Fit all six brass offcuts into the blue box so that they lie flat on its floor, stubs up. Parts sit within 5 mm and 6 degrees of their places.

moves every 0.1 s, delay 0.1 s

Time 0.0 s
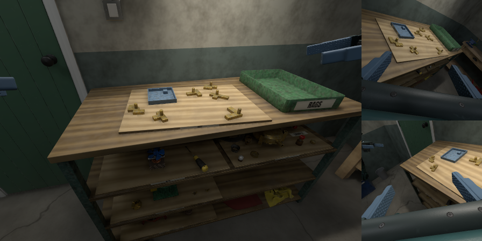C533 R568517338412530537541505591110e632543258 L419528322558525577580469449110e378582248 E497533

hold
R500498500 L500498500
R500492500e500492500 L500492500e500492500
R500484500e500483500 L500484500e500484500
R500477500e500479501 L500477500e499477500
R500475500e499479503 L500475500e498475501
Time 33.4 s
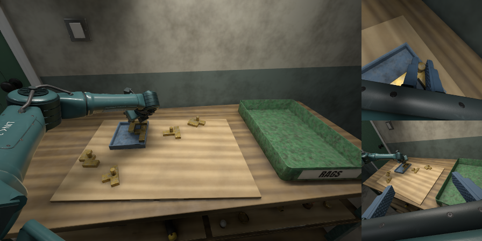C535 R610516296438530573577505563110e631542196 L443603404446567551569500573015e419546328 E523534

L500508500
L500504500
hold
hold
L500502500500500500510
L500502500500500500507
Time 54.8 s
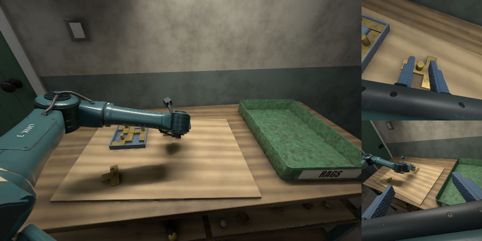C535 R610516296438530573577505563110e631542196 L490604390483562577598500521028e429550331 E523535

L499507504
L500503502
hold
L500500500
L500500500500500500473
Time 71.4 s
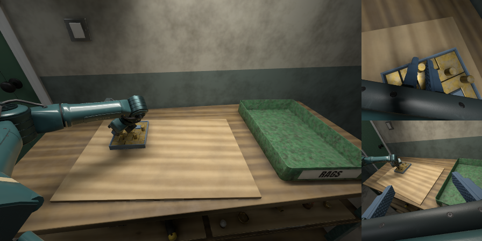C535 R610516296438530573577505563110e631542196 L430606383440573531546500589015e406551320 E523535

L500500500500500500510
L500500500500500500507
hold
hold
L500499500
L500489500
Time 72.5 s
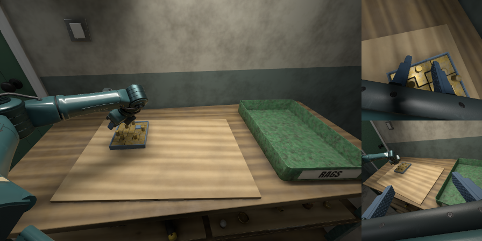C535 R610516296438530573577505563110e631542196 L433593382440574531546500589047e408547321 E523535

L535480492500500500540
L536479492500500500540e521486513
L535479492500500500540e523478511
L533480493e523479510
L527484494e522481508
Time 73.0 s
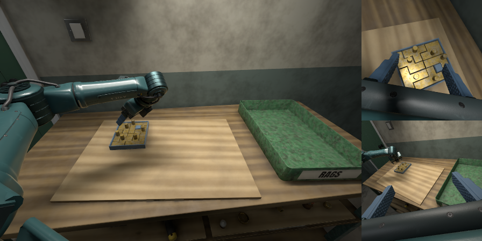C535 R610516296438530573577505563110e631542196 L452582378439573531546500589092e420539328 E523535

L520489495e516485505
L510494498e508492502
hold
hold
hold
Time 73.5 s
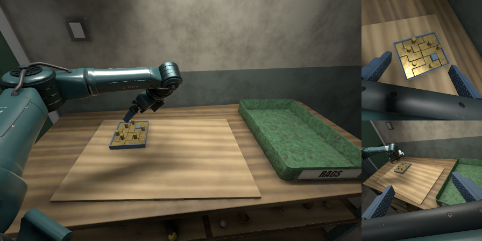C535 R610516296438530573577505563110e631542196 L459577377439573531546500589110e424534329 E523535

hold
hold
hold
hold
hold
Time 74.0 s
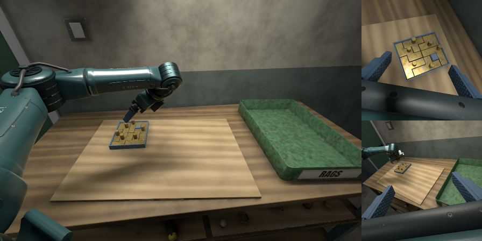C535 R610516296438530573577505563110e631542196 L459577377439573531546500589110e424534329 E523535

hold
hold
hold
hold
hold
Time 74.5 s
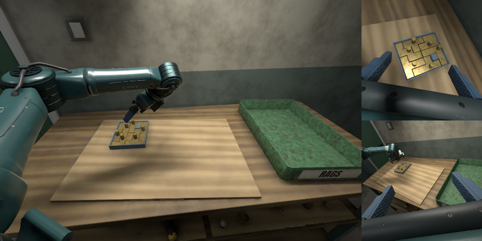C535 R610516296438530573577505563110e631542196 L459577377439573531546500589110e424534329 E523535

done
